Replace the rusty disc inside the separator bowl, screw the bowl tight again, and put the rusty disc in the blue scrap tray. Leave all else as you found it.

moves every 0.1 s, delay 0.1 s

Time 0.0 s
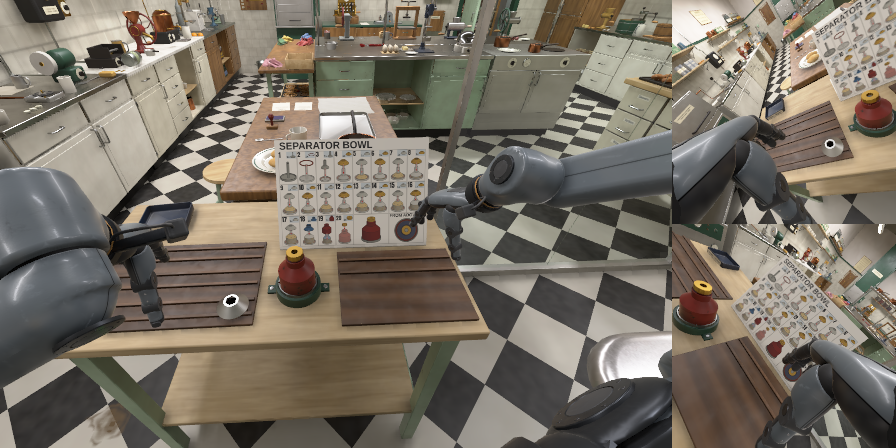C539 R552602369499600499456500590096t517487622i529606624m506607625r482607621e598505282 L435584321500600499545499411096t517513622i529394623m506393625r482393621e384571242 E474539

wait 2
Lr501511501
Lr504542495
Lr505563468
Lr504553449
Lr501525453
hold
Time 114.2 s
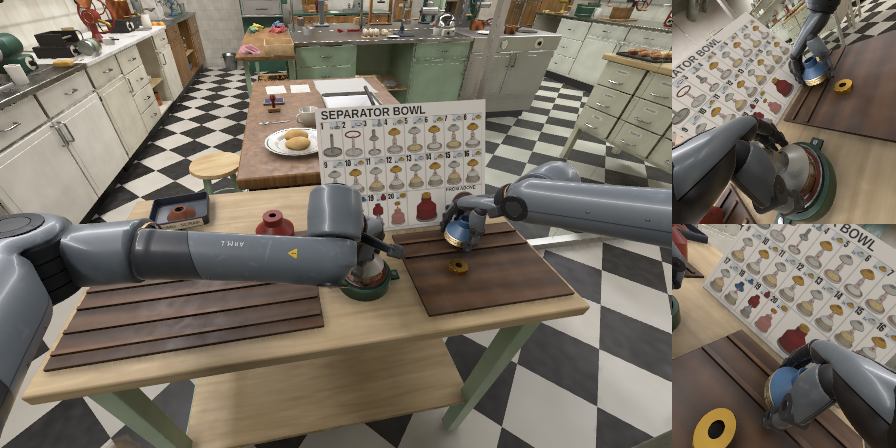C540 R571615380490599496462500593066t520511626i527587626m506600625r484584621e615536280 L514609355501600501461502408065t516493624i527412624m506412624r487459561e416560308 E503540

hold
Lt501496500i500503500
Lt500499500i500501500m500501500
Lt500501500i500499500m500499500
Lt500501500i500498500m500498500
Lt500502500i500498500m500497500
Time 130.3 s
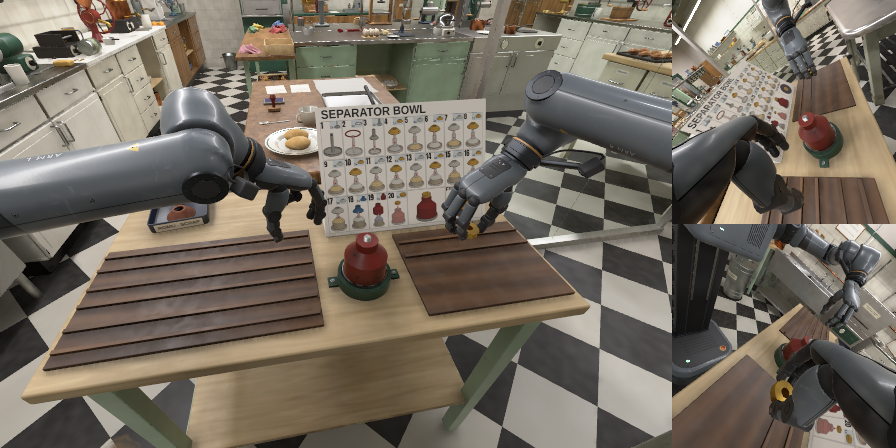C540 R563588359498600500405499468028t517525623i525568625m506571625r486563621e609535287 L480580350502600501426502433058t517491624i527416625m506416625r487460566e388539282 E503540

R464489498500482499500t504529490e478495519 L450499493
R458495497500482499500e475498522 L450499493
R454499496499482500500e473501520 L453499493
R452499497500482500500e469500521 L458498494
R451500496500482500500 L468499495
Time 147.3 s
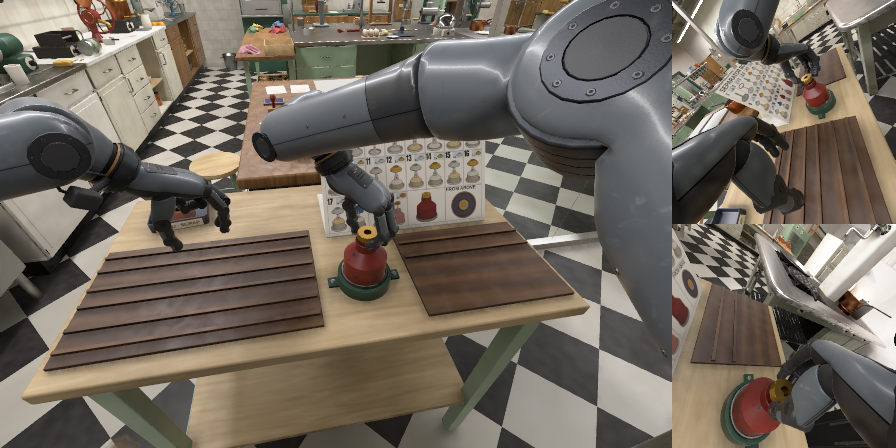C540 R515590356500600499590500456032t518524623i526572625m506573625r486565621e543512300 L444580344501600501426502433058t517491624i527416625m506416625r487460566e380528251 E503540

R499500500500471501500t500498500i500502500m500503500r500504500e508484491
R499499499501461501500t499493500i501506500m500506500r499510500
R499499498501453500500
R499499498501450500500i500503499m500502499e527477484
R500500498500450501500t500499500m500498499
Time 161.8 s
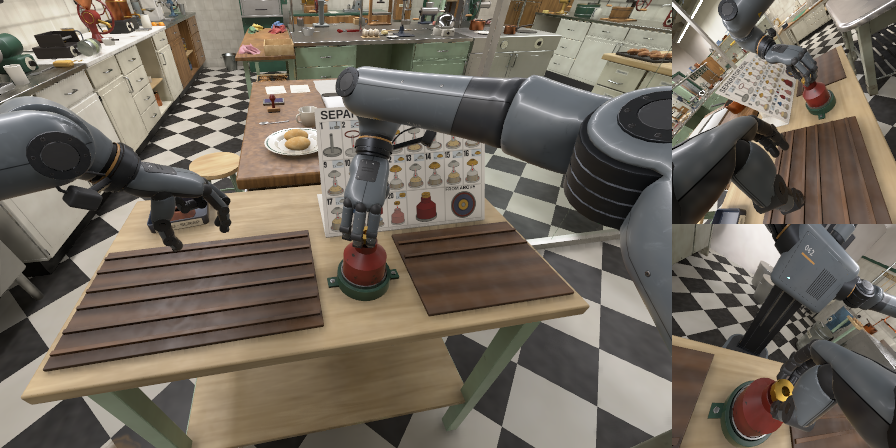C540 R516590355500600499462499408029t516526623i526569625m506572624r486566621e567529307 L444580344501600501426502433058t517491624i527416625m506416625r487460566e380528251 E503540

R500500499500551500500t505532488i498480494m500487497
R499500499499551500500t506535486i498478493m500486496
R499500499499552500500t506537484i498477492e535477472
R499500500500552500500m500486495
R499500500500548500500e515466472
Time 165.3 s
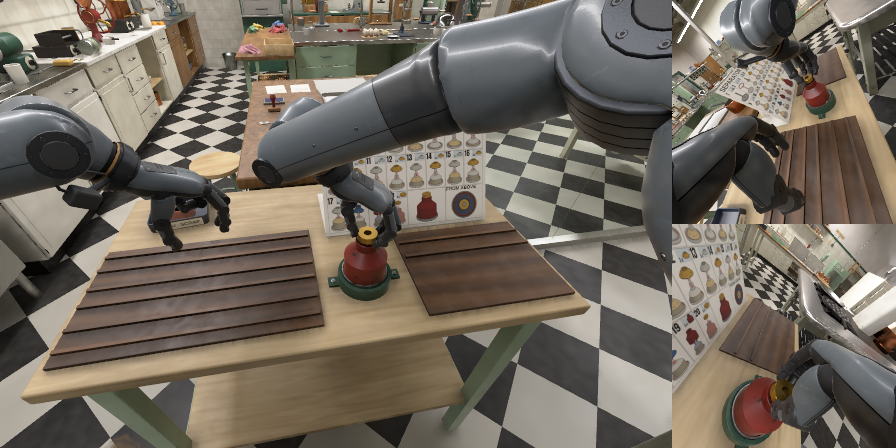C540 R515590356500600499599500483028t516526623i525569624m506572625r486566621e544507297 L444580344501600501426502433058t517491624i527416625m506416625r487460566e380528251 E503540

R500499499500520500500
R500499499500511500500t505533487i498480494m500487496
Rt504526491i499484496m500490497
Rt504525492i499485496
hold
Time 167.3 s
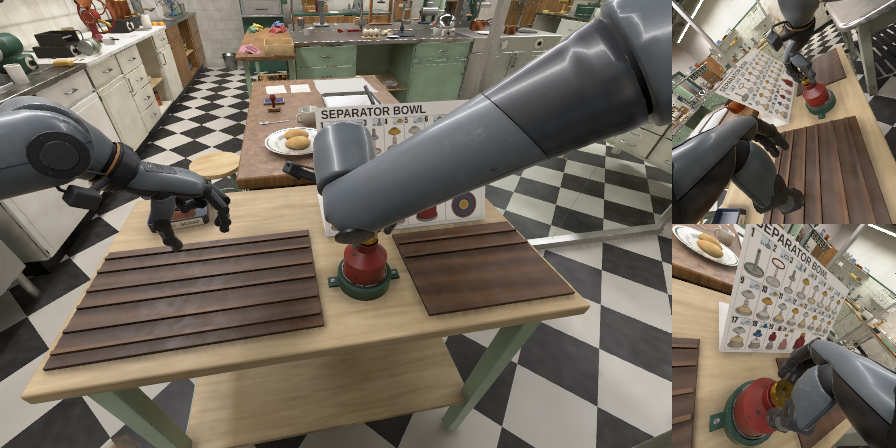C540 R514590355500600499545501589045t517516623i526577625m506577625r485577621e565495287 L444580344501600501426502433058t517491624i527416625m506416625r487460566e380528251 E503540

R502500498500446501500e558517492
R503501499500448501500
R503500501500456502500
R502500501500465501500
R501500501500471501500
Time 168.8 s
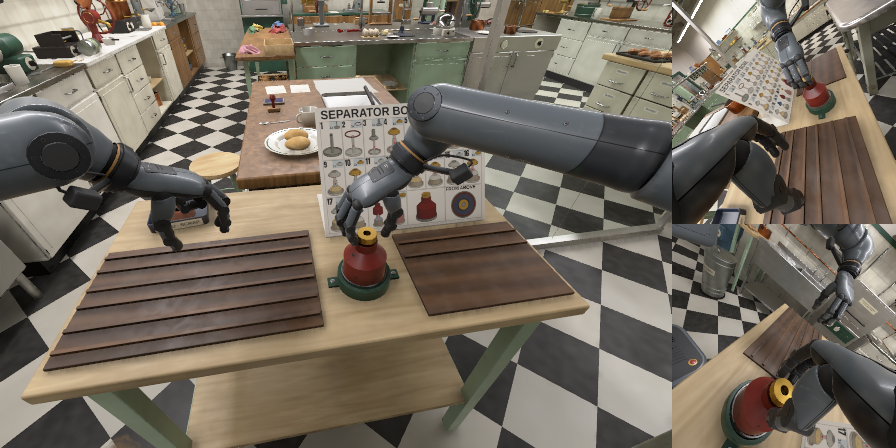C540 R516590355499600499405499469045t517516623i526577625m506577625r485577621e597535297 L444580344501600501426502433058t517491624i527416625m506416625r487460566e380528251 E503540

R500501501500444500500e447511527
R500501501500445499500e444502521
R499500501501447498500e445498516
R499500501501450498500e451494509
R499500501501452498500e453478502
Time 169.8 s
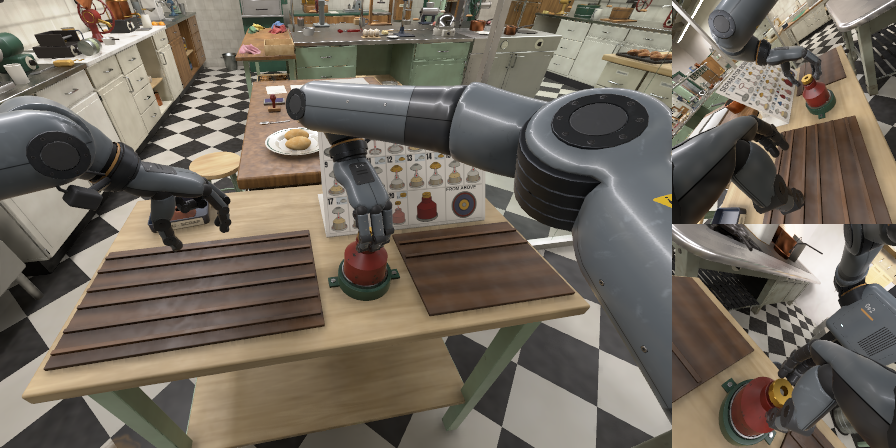C540 R516590356499600499545499410045t517516623i526577625m506577625r485577621e553529308 L444580344501600501426502433058t517491624i527416625m506416625r487460566e380529252 E503540

hold
hold
R500499500500500500500
hold
hold
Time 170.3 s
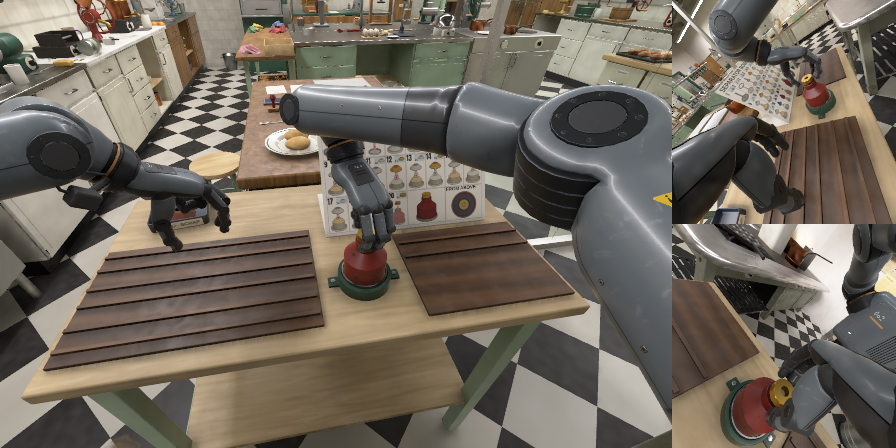C540 R515590356499600499550499414045t517516623i526577625m506577625r485577621e552528308 L444580344501600501426502433058t517491624i527416625m506416625r487460566e380528251 E503540

Re493492497
Re487486494
R499499499e485486494
Re485488494
Re484489493
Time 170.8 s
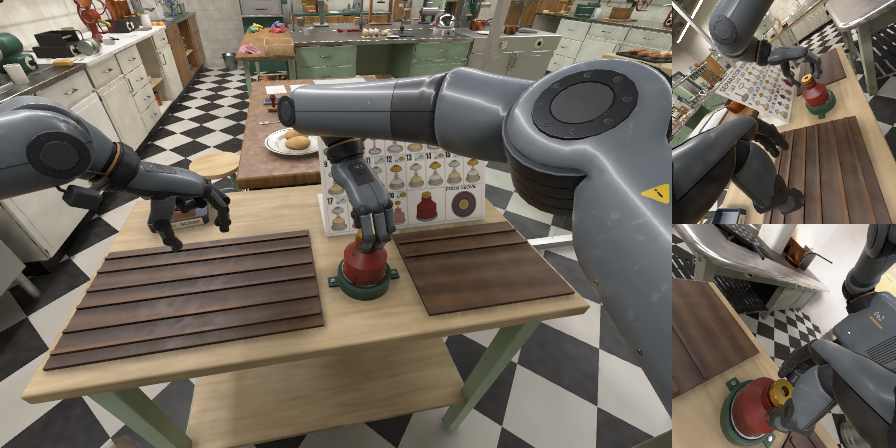C540 R515590356499600499550499414045t517516623i526577625m506577625r485577621e547523306 L444580344501600501426502433058t517491624i527416625m506416625r487460566e380528251 E503540

Rt500504501i500496500m500495500r500496500e486492494
R500500500500501500500t500509501i499490500m500490500r501490500
R500500500500503500500t500512500i499489500m500489500r501489500
R501500500500507500500t500505500i499494500m500499500r500495500e508505504
R501500501500513500500t500503499i500497499m500497499r500495500e514509506
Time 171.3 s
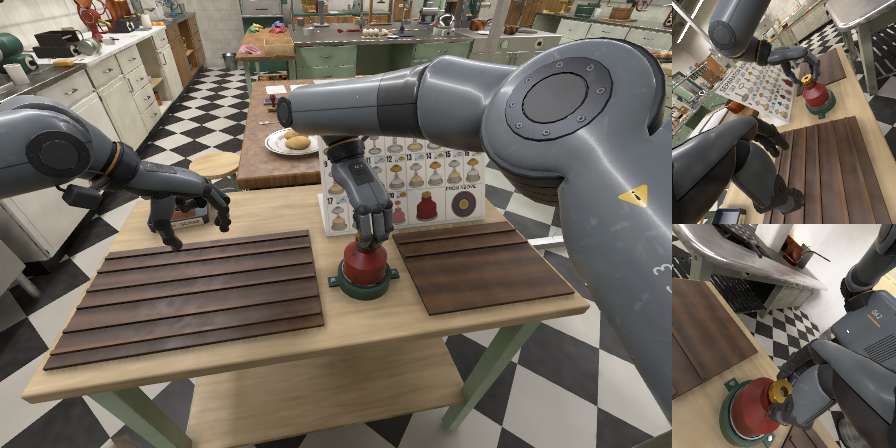C540 R515590356499600499547499412031t517523624i526570625m506571626r486568621e542520304 L444579344501600501426502433058t517491624i527416625m506416625r487460566e380528252 E503540

R501501501500522500500t502519495i499489497m500493497r500496500e519512508
R501501500500531500500t504533489i498481494m500487496e526512507
R501500500500540500500t506541482i498475491m500484494e534512506
R501501499500547500500t506539483e546512504
R501501498499550500500t506536485i498477492e555513500
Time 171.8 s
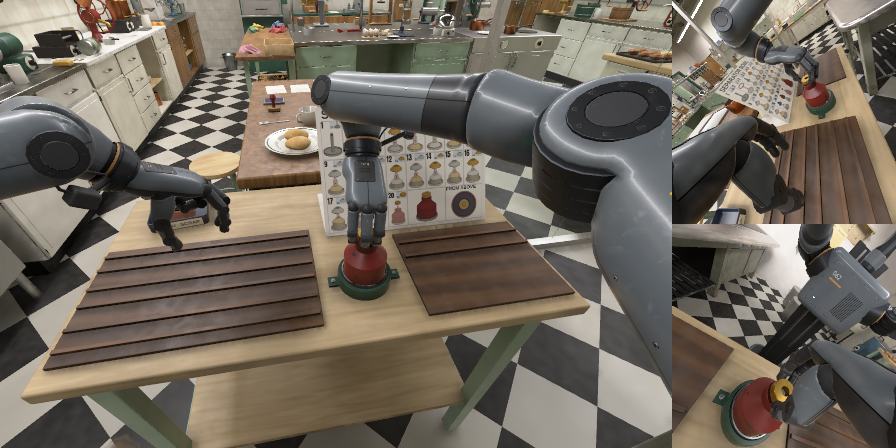C540 R516590356500600499493499400028t516526623i526569625m506571625r486563621e555526307 L444579344501600501426502433058t517491624i527416625m506416625r487460566e380528251 E503540

R500500498499550500500t506538483i498476491e559515495
R500500499500550500500t506537485i498477492e559511488
R500500499500550500500t506534486i498478493m500485495e555506482
R500500499500550500500t506531488i498479493m500486495
R499500499500550500500t505529489i498481494
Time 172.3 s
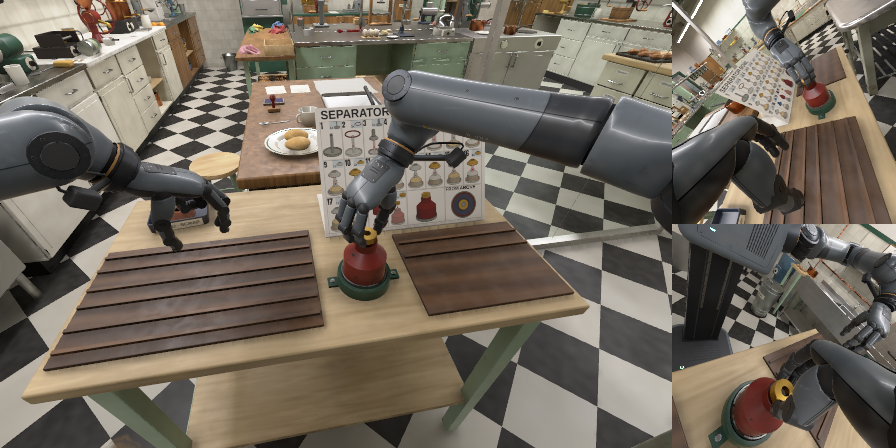C540 R516590355500600499414500448028t516526623i526569625m506572625r486563621e585532303 L444580344501600501426502433058t517491624i527416625m506416625r487460566e380528252 E503540

R499500499500550500500t505528490m500487496e529475472
R499500500500549500500t504528490i499482494m500488496
R499500500500545500500e509465475
R499500500500541500500
R499500500500535500500t505530489i498481494m500487496e486459482
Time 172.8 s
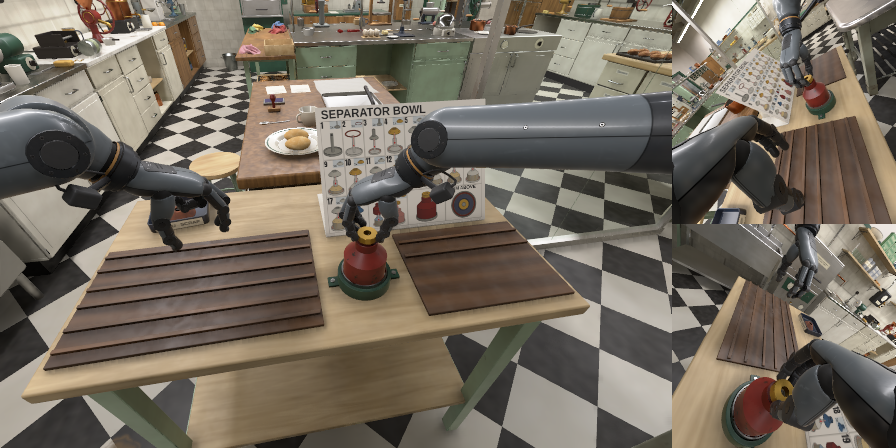C540 R515590354500600499406500534028t516525623i526569625m506571625r486563621e599519289 L444579344501600501426502433058t517491624i527416625m506416625r487460566e380529252 E503540

R499499500500528500500t505532488i498480494
R499499500500524500500t505533488e471461488
R499499501500524500500t505528490i499482495m500488496
R499499500500524500500t504523493i499486496m500490497e471473491
R499500500500524500500t504522493e494495497
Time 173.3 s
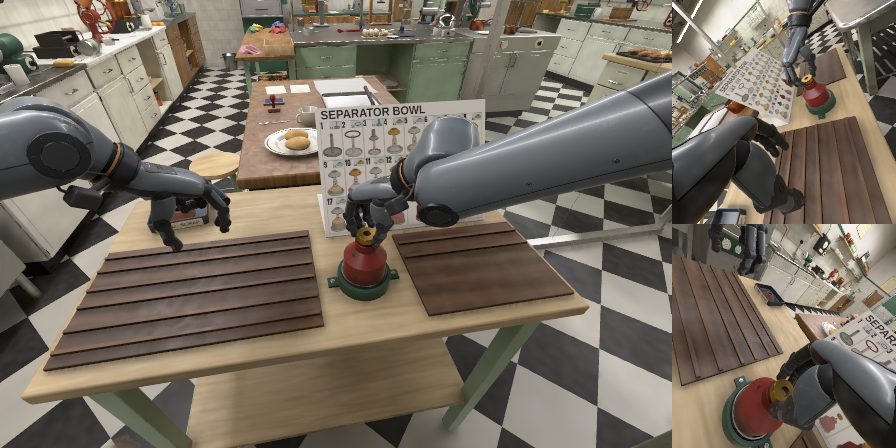C540 R515591354500600499435501576029t516525623i526569625m506571625r486563621e586497281 L444580344501600501426502433058t517491624i527416625m506416625r487460566e380528251 E503540

R499500500500525500500t504524493i499485496e510510504
R500499500500526500500t505527491i499483495m500489496e513515509
R499499501499532500500t506533488i498480494m500487496e506514512
R499499501499542500500t506536486i498478493m500486495
R499499501500548500500t506537485i498478492m500486495
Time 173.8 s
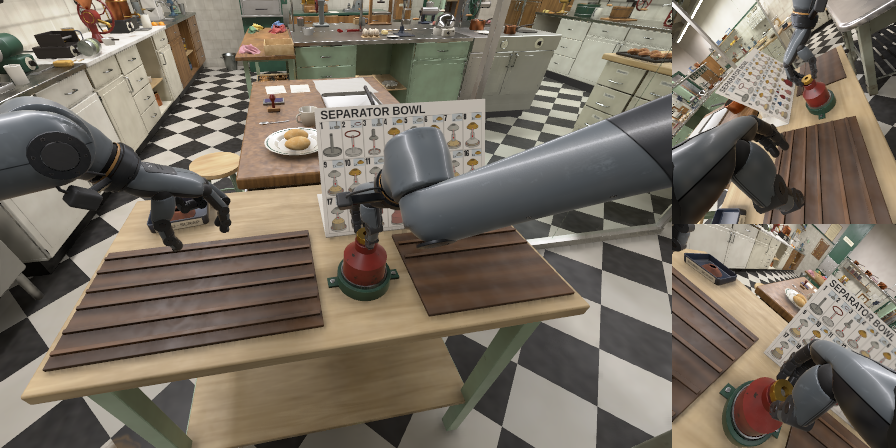C540 R514590354499600498483501599028t517525623i526569625m506571625r486563621e586500283 L444580344501600501426502433058t517491624i527416625m506416625r487460566e380528251 E503540

R499499501500550499500e457492513
R499499501499548499500t506536485
R500499501499542499500
R500499501500537500500t510534487i498480494e466502509
R500499500500532500500
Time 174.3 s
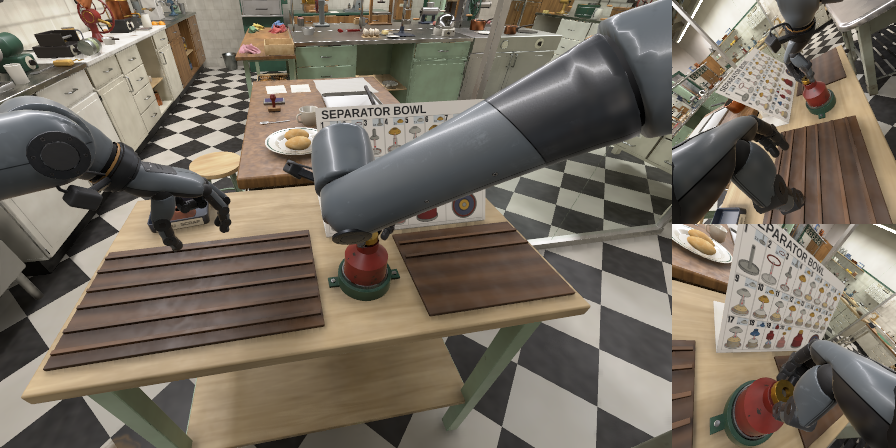C540 R514590355499600499563501577028t512525623i525568624m506572625r486563621e568498290 L444580344501600501426502433058t517491624i527416625m506416625r487460566e380528251 E503540

R501499499499528499500t512532488i499482494
R500499500499525499500t511531489i499483494m500487496
R500499499499523500500t512529490i499483495
R500499499499521500500i499484495
R501500498499518500500t508527491
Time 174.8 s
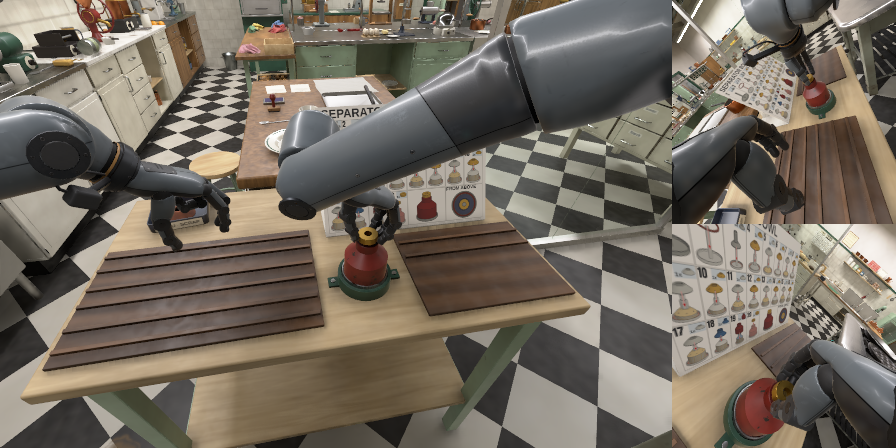C540 R514590356499600499592501539026t518527623i525566624m506572625r486563621e556501294 L444580344501600501426502433058t517491624i527416625m506416625r487460566e380528251 E503540

R501500497500516500500t504526491m500485495
R501500495500512500500t498522492m500484495r500499500e491503502
hold
Rt497521492i499490496r500498499
hold
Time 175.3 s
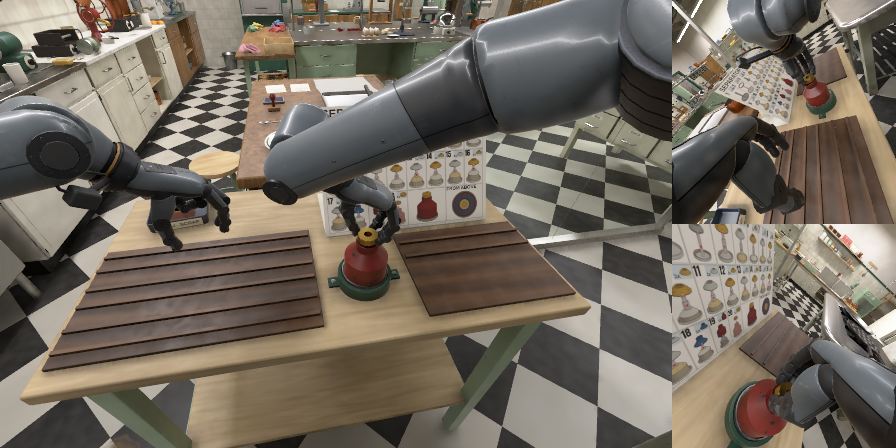C540 R514590356499600500598501520020t522531623i525563623m506572625r486564621e551504295 L444580344501600501426502433058t517491624i527416625m506416625r487460566e380528251 E503540

Rt497520493i499491497
Rt498510497i500496499m500492498r500499500
R500500495499500500500t501500500i500501500m500500501r500500501
Rt501499500i500501500m500501500r500501500
Rt500499500i500501500m500502500r500502500
Rt499499500i500501500m500502499r500503500
R501501496t499498500i500502500m500502500r500504500
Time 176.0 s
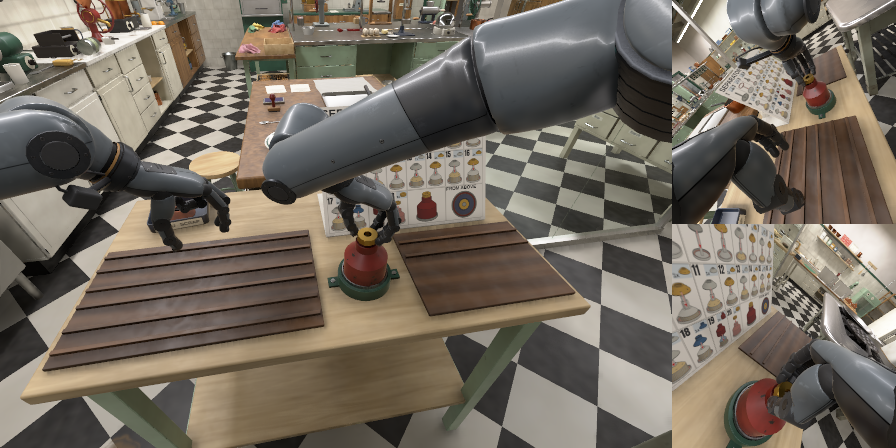C540 R514590356500600500598501519025t523528623i525565624m506575626r486565621e551504295 L444580344501600501426502433058t517491624i527416625m506416625r487460566e380528251 E503540

Rt497490500i501509500m500506499r499511500
Rt495488500i501511500m500504499
Rt494488500i501509500m500501499
Rt496496501i500504501m500497500
Rt499500501i500500501
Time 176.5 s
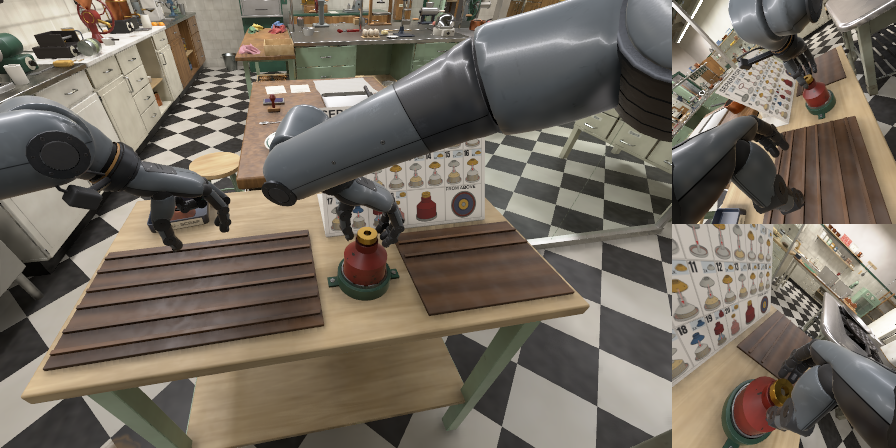C540 R514590356500600499598501519046t517516623i526578624m506579624r485576621e551504296 L444579344501600501426502433058t517491624i527416625m506416625r487460566e380528252 E503540

hold
Ri500498500
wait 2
Rt500506500i499494500m500494500r501494499
Rt500512500i499489500m500489500r501489499
Rt500511498i500495499m500497499r501494500
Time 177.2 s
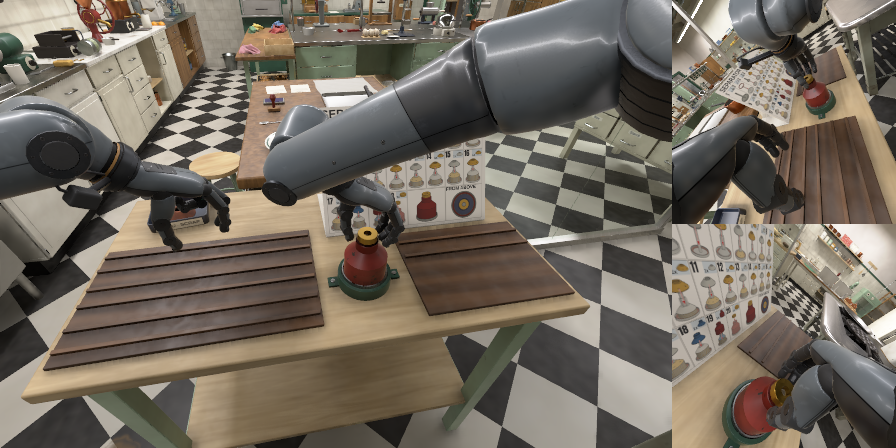C540 R514590356500600499598501520041t517518624i526575625m506575625r485576621e551504296 L444580344501600501426502433058t517491624i527416625m506416625r487460566e380528251 E503540

Rt502521494i499490497m500495498
Rt504534486i499483494m500491496
Rt503527490i499485496m500491497
R500499500500502500500t503526492i499483496m500488497r500498500
R501499500500505500500t503525492r500496500
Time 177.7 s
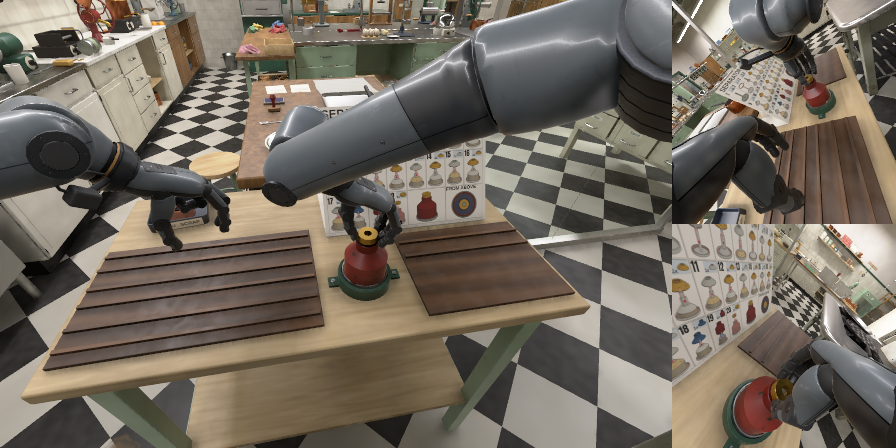C540 R514591356500600499598501520029t517527623i526570624m506574625r485569621e551504296 L444580344501600501426502433058t517491624i527416625m506416625r487460566e380528251 E503540

R501499500500507500500
R500499500500510500500t504528490i499483495m500487496
R500499499500512500500t506532488i498481494m500486496
R501499499500513500500t507536485i498479493m500485495
R501499498500513500500t509537484i498478493m500484495
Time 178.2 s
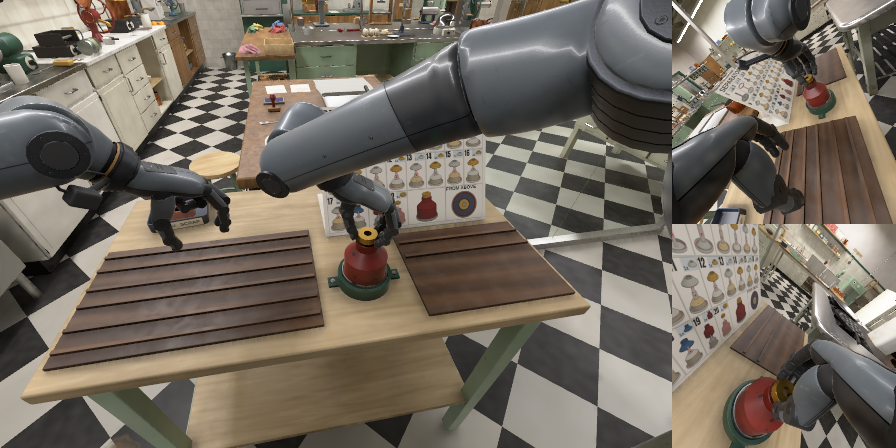C540 R514590356500600499600500505029t514526623i526569624m506573625r486565621e549506297 L444580344501600501426502433058t517491624i527416625m506416625r487460566e380528251 E503540

R500499498500511500500
R500499497499509500500t512538484
R500499496499507501500t510536484i498480493m500483494
R500499496500505500500t506534485i498482493
Rt505532486
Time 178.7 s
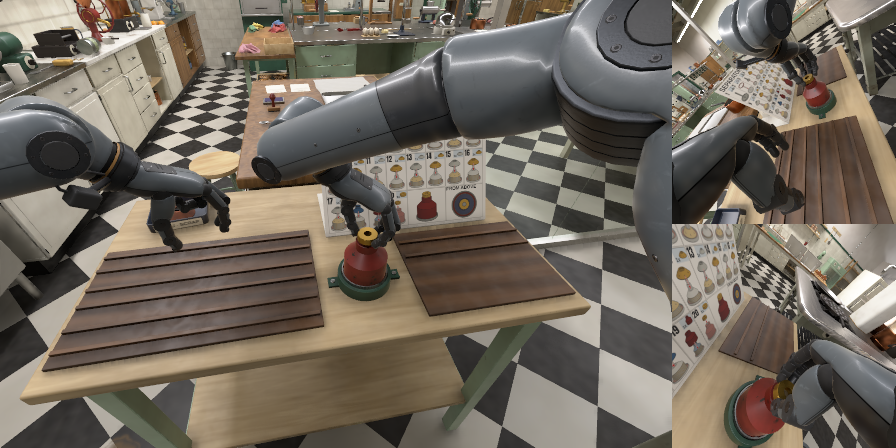C540 R515590356499600499599500487026t517528623i525567624m506574625r486565621e547509298 L444580344501600501426502433058t517491624i527416625m506416625r487460566e380528251 E503540

hold
Rt505531487i499484494m500484494
hold
Rt503517495i499492498m500492498
Rt500501500i500499500m500500501
Rt500499500i500501500m500501500r500501500
Rt500499500i500501500m500501500r500502500
Rt500499500i500501500m500502500r500503500
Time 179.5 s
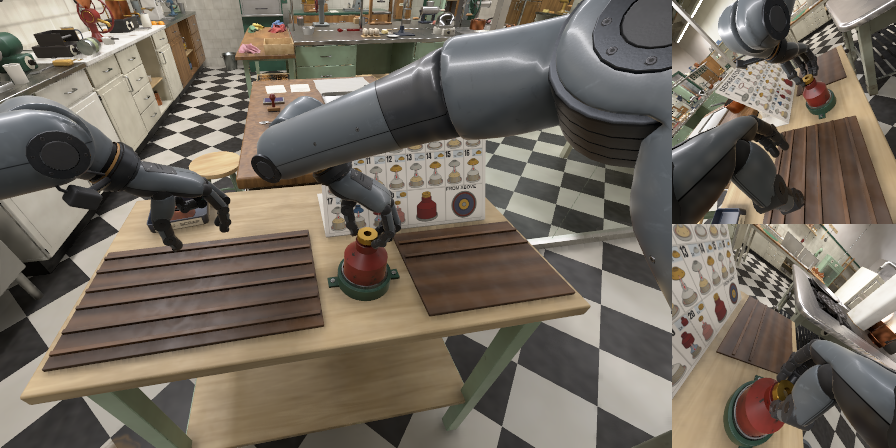C540 R515590356500600499599500485030t517525623i526569624m506575626r486566621e547509298 L444580344501600501426502433058t517491624i527416625m506416625r487460566e380528251 E503540

Rt500498500i500501500m500503500r500504500
Rt499490500i501508500m500507500r499512500
Rt499483500i501514500m500510499r499512500
Rt499486500i501514499m500507499r499512500
Rt500494500i501506500m500502499
